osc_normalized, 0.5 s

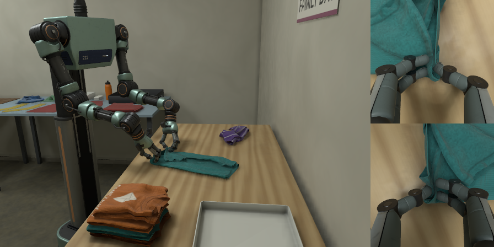R 500 -70 21, 17 44 -88, 98 1 19, 5, tips 0 -9 140, 12 13 143, -12 13 143. L 499 66 20, 17 -47 -87, -98 0 -19, 6, tips 0 10 139, 12 -13 142, -12 -13 143. Base. Camera 1266 -1112 565, -47 84 -28, 87 48 -3

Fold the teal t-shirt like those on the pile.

[0.038, -0.001, 0.002, -0.005, -0.039, 0.000, 0.65, 0.000, -0.047, 0.026, 0.000, 0.035, 0.015, 0.000, 0.037, 0.017, 0.040, 0.001, -0.001, 0.005, -0.029, 0.000, 0.64, 0.000, 0.036, 0.020, 0.000, -0.027, 0.017, 0.000, -0.030, 0.018, 0.000, 0.000, 0.000]
